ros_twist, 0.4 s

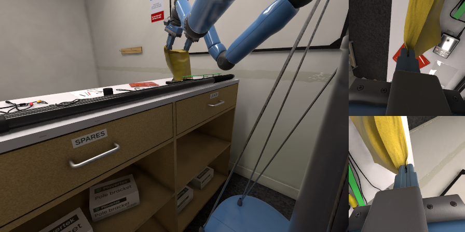R 680 -349 1114, 63 -16 -76, 77 0 64, 3. L 681 -179 1114, 46 -1 -89, -89 0 -46, 2. Camera -39 567 1041, 64 -69 -34, -74 -67 -2

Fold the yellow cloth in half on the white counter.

right_twist: {linear: {x: 0.130, y: 0.002, z: -0.137}, angular: {x: 0.00, y: 0.24, z: 0.01}}
right_gripper: {position: 0.005}
left_twist: {linear: {x: 0.126, y: 0.001, z: -0.137}, angular: {x: 0.01, y: -0.23, z: 0.00}}
left_gripper: {position: 0.000}
